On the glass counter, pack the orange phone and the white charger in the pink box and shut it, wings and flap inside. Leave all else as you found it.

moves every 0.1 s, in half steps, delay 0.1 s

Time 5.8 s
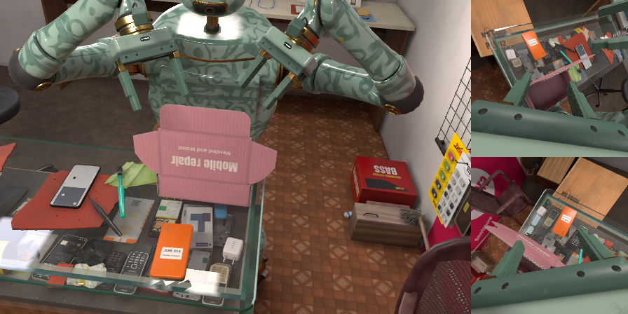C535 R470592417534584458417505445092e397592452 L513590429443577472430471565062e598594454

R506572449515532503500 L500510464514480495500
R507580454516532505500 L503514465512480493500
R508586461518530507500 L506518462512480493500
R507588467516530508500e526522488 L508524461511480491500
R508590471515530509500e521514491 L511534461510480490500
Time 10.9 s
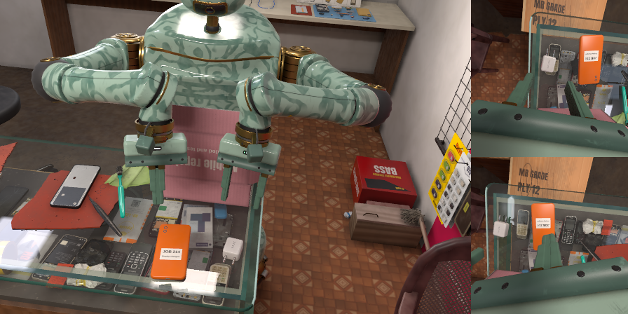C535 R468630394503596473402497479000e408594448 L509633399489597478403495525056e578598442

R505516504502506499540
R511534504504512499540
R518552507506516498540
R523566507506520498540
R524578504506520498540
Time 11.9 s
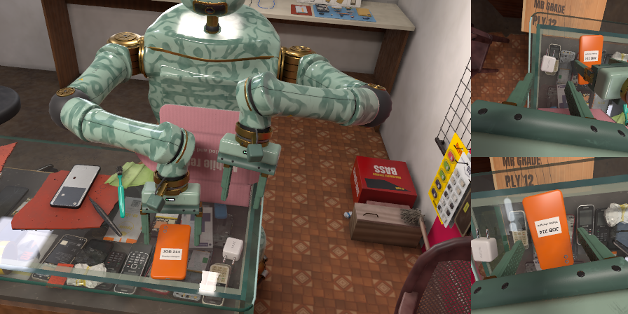C535 R474659393500598480400500499092e415610445 L509633399489597478403495525056e578598442

R500516497499500498460
R500506500500500500460
R500500500498500501490
R500500500500500500490
R500500500500500500490
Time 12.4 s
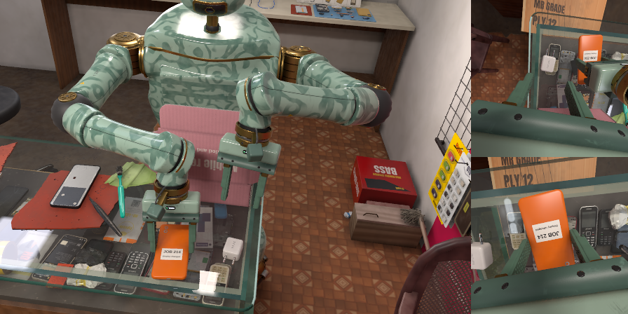C535 R475663392500598480400500499068e415613445 L509633399489597478403495525056e578598442

hold
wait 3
R498484501 L512508503500500497500
R498464501 L522518503502500496500
R493438501497496500500 L518522501502500496500
R482420503497492500500 L505520496502500496500
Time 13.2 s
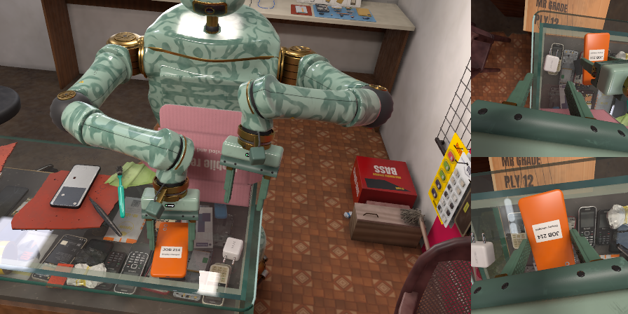C535 R474658392500598479400500498068e414609445 L512636399491597479403497525056e579599443

R462412504496484501500 L491518495502500496500
R447418503494478502500e447460516 L481518492502500496500
R450432504493478501500 L474512492
R460450503496482501500 L474506492499502498500
R478470502498490501500 L485500497
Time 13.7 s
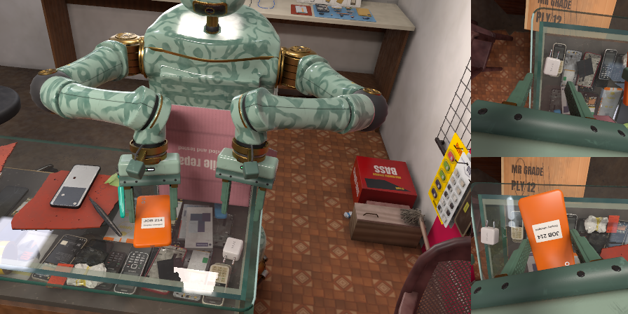C535 R463638393504597474402499482068e403599449 L508640396494598480403499525056e574600441

L496498501500500500500
R501498502
hold
hold
hold
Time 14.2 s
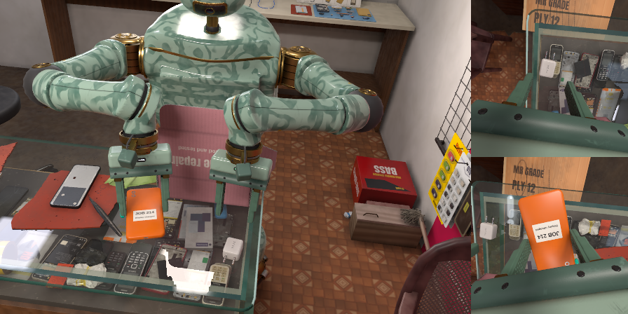C535 R462636393504597474402499479068e402598449 L507640396494598480403500525056e573600440

L502518499
L501538494
L501554492500498500500
L503562490
L501558492
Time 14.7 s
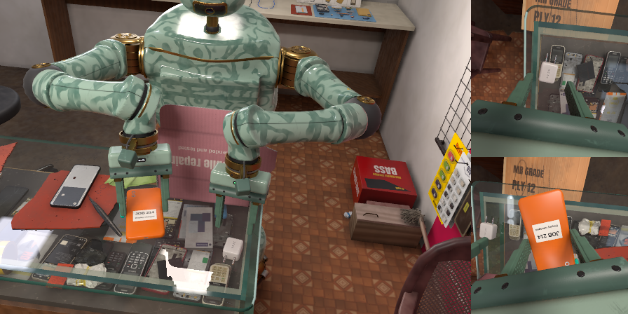C535 R462636393504597474402499479068e402598449 L507649394495598480403500525056e573604440

L499548493
L498534494
L498524497500500500460
L499514498500500500460
L500504500497500500460
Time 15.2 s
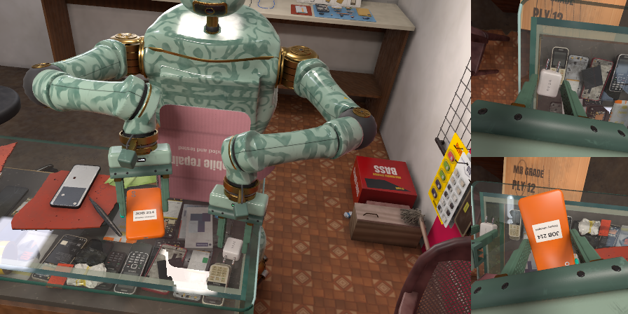C535 R462636393504597474402499479068e402598449 L507660393495598481403500524035e572611440

L500504500
L500504500500500500500
hold
hold
R488484501497494500500 L500488500
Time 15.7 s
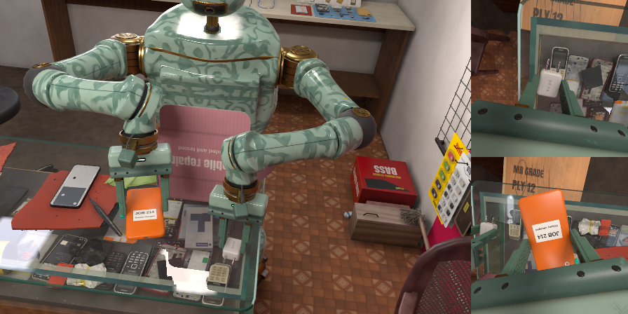C535 R462636393504597474402499479068e402598449 L507660393495598480403500524035e572611440

R477468503496488501500 L501470502
R464452505496482501500 L506446505
R459444506494480502500 L517436509
R456440506493478501500 L544440514501502502500
R456440506493476501500 L570452522501504502500
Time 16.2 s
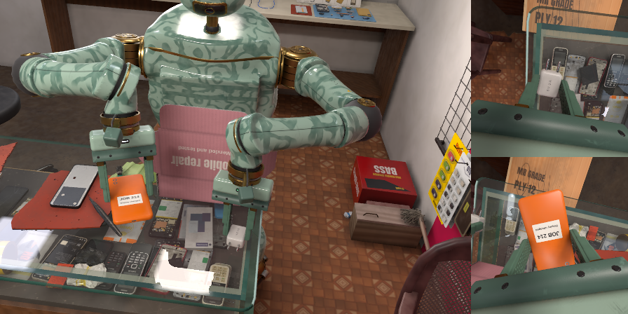C535 R454626394507595471406497466068e396594452 L510649393495598480403500525035e574606440

R461442508494476502500 L585460525501502502500
R463444508492476503500 L588462528502502503500
R469450509492474503500 L588464528
R475456510494474502500 L589464527500502503500
R480462510494476502500 L589466527500500503500
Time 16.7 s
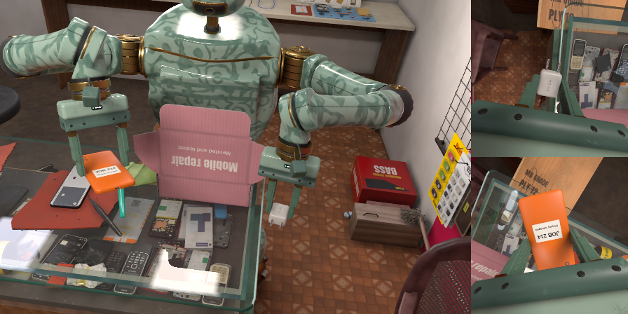C535 R443610396514593467418492443068e387586460 L534638400491598480404497527035e597600453

R487468510494478502500 L586468527498498501500
R495478509495482504500 L568472526498496501500
R501486507497486502500 L548476523498496501500
R504494505498492501500 L527484512
L509494505
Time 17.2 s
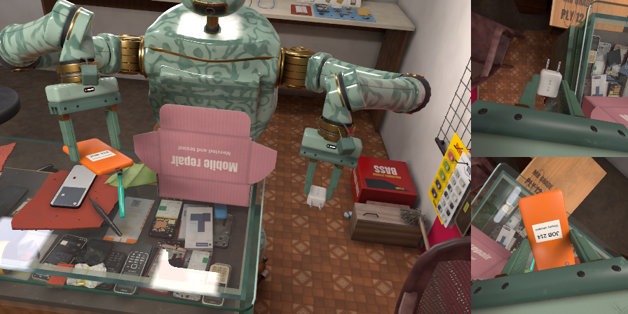C535 R442605397517592466428488432068e385584462 L550632406490597478403496525035e608599463

hold
hold
B499500500
B493500499
B481499497
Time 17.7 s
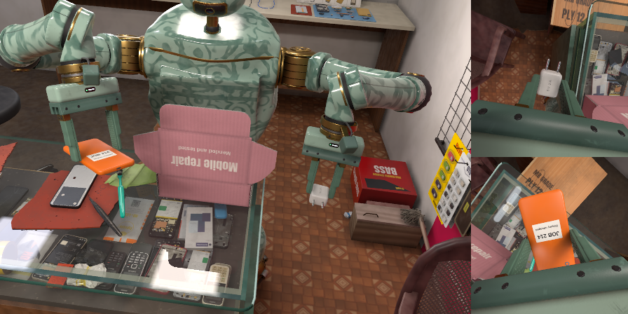C535 R442606398517592466428488431068e385584462 L550632406490597478403496525035e608599464

B468498495
B456497494
B447496492
B441496491
B438497490
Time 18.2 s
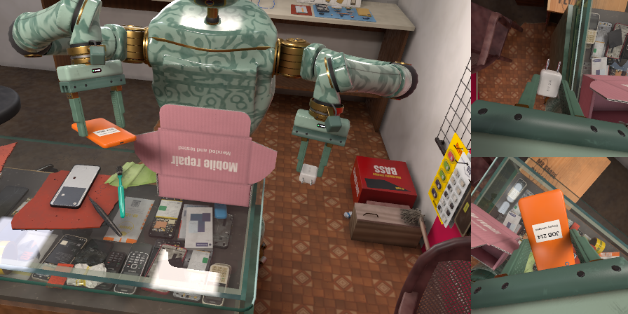C535 R438606424516592465426488433068e383584490 L547632430490597479404496527035e606599486

B439497490
B443497491
B451497493
B461497494
B473498496
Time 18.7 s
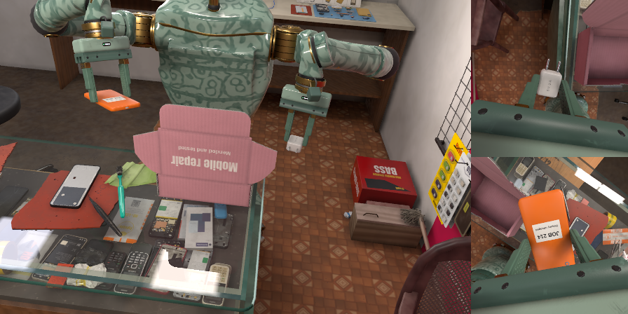C535 R435605453515592465425487436068e381584517 L543631455489597479405496530035e605599507

R499500498 B487499498
hold
hold
hold
hold
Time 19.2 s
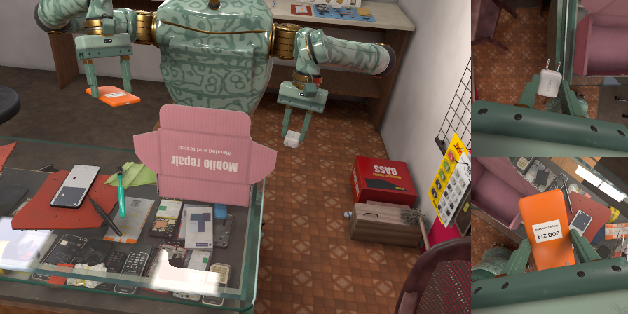C535 R434606457515592465424488436068e381584525 L543632459489597479405496531035e604599514

R519506508500492500500 L495498504
R543518510500482503500 L492498503500498500500
R568530513500474503500 L491496505498496501500
R587538514502470503500 L491494507
R596544509505468504500 L489496506497498500500
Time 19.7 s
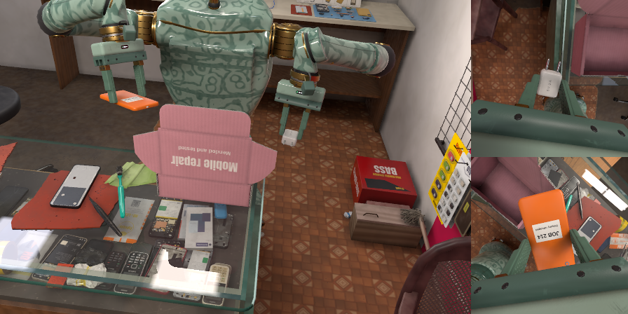C535 R445611459518593468435487426068e383586522 L541631460489597478404495529035e604598513

R596546504505468504500 L491496505497496500500
R595546502507468502500 L489496506
R594546501508468504500 L486496505
R595544495508468504500 L488498504500498500500
R596542494510468503500 L487498503
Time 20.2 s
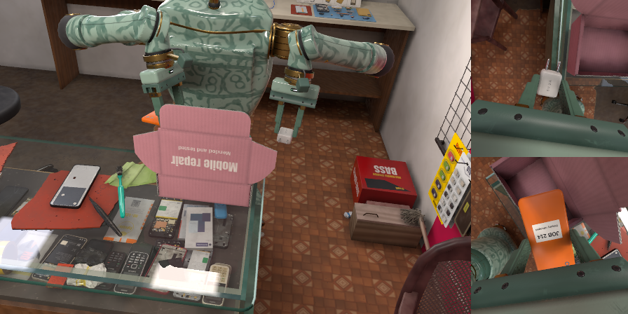C535 R471624460522596480460490409068e400590512 L538630461489597477404496527035e602598512

R595540492511468504500 L487498503498498501500
R591536490511470504500 L487498503
R575530490508474504500 L488498504
R555522493505480504500 L488498504499498498500
R528510496504490502500
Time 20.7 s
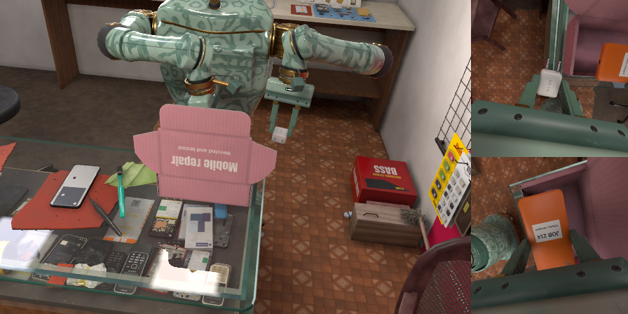C535 R495635457521598497488499401068e430593506 L534630461490596476403496525035e600598510

L497498502
hold
hold
R501514489
R503534478
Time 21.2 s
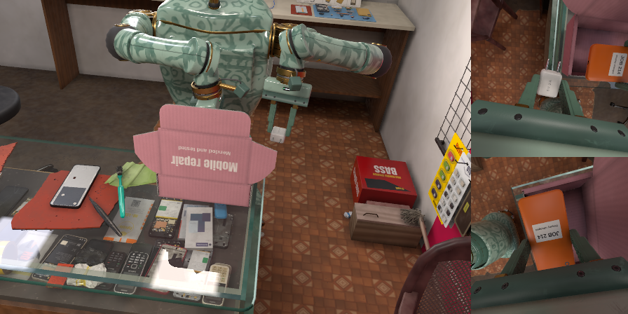C535 R496635456521598498489500401068e432593506 L534630462490596476403497525035e600598510

R504552472
R505562474
R505568484
R502566493
R502556499
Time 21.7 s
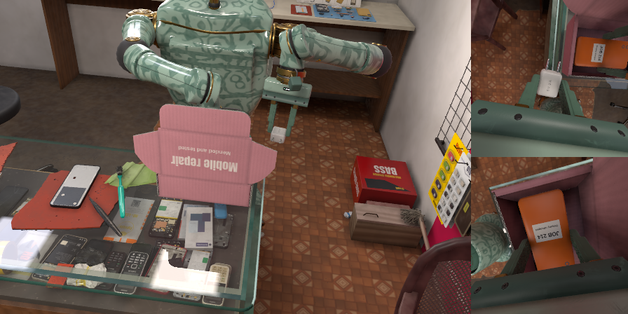C535 R497652450520598498489500401068e438601505 L534630462490596476403497525035e600598510

R501546502
R501532502
R500520500500502500512
R498508501
hold
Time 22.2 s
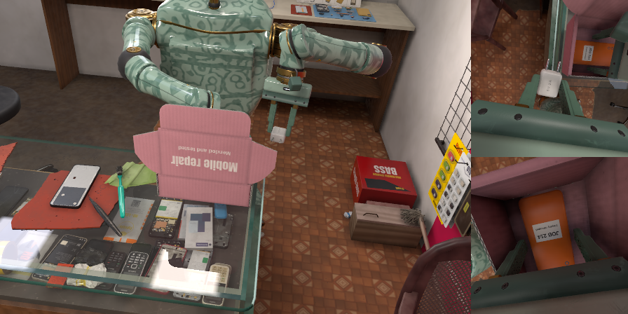C535 R497662450520598498488500401080e438608505 L534630462490596476403497525035e600598510

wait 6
R500498503
hold
hold
hold
R500482503
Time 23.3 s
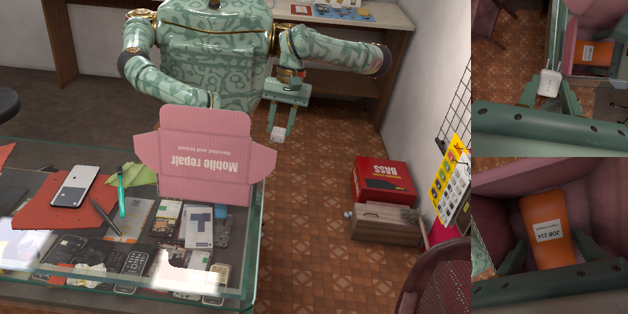C535 R497662450520598498488500401080e437608505 L534630462490596476403497525035e600598510

R496462505
R495442506e490476500
R495432509 L497498502
R495428509 L484498502498498501500
R489426511498498501500 L468498504
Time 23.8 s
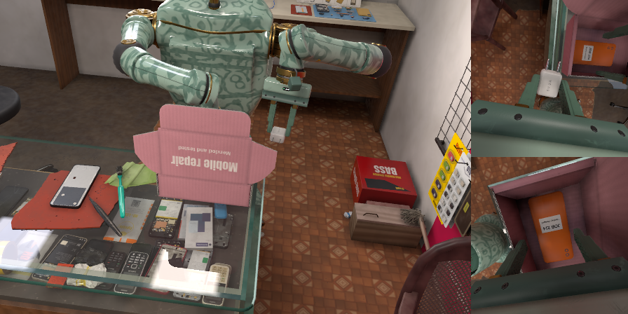C535 R496649451521598498488500401080e435603505 L533630462490596475403496525035e600598509

R467428523494496502500 L454498505497496500500
R444432533491494505482 L446498506
R426436535491492505500 L438498505497496500500
R418438531495492504468 L434500506497494500500
R412442523501494502500 L431502505497494500500
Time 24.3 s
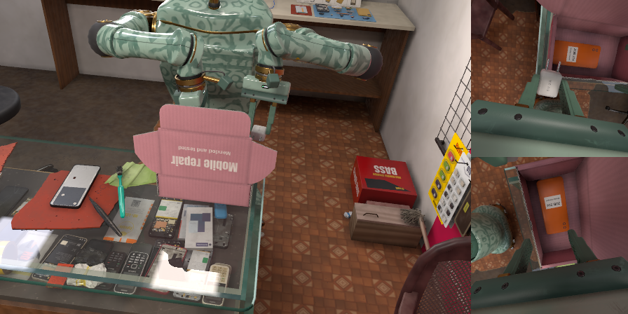C535 R483631458518598492493493400048e420591506 L520630463491596473402497521035e591597503

R409444517507496499500 L431502505497496500500
R408444508512496499500 L431502505497496500500
R409444500512498496500 L431502505497496500500
R410448489514500492500 L431502505497496500500
R414452480516500488500 L430504504497496500500
